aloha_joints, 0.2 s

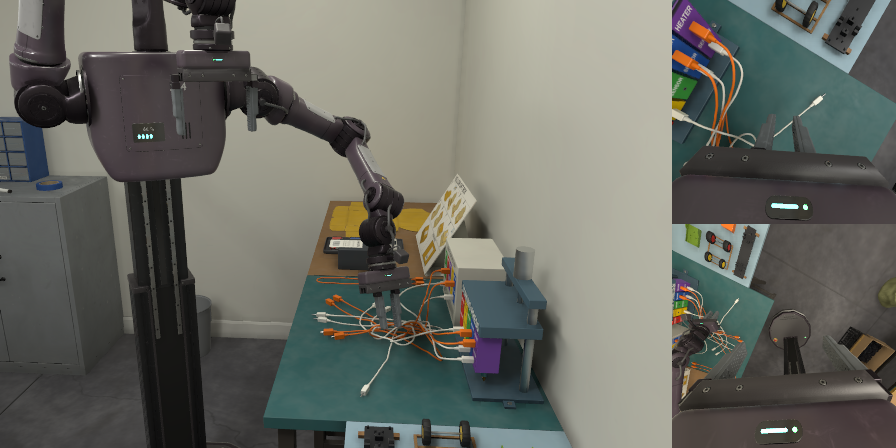R joints 162 -5 -136 92 -26 69 -162, 442 36 591, 0 0 -100, 0 -100 0, 110. L joints -18 66 -8 101 -41 -24 76, 422 411 129, 39 -4 -92, -9 -100 0, 24. Torso joints 920. Base. Camera 1366 -211 706, -85 44 -29, 45 89 0
[-0.319, 1.146, -0.148, 1.757, -0.712, -0.425, 1.325, 0.22, 2.823, -0.087, -2.382, 1.605, -0.460, 1.210, -2.826, 1.00, 0.920, 0.000, 0.000, 0.000]

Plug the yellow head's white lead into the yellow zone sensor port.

[-0.122, 1.083, -0.321, 1.643, -0.772, -0.323, 0.977, 0.22, 2.822, -0.087, -2.383, 1.603, -0.460, 1.210, -2.826, 1.00, 0.920, 0.000, 0.000, 0.000]
